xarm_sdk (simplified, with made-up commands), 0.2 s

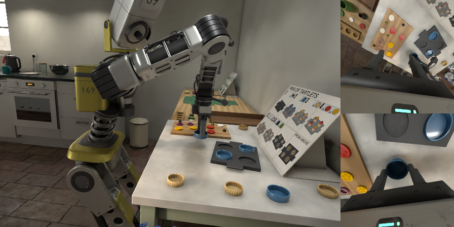R 354 29 68, 0 0 -100, 2 -100 0, 58. L 419 207 311, 0 0 -100, 26 -97 0, 70. Base. Camera 219 -833 362, 0 97 -25, 100 1 5
right.set_servo_cartesian([354.0, 28.5, 68.4, -179.8, 0.0, 1.3])
right.set_gripper_position(452)
left.set_servo_cartesian([418.8, 207.1, 311.4, 179.8, 0.1, 14.9])
left.set_gripper_position(539)
base.move(0.0, 0.0, 0.0)

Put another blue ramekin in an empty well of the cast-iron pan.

right.set_servo_cartesian([391.3, 21.8, 68.1, -180.0, -0.1, -4.8])
right.set_gripper_position(433)
left.set_servo_cartesian([418.8, 207.1, 311.4, 179.8, 0.0, 15.0])
base.move(0.1, 0.0, 0.0)
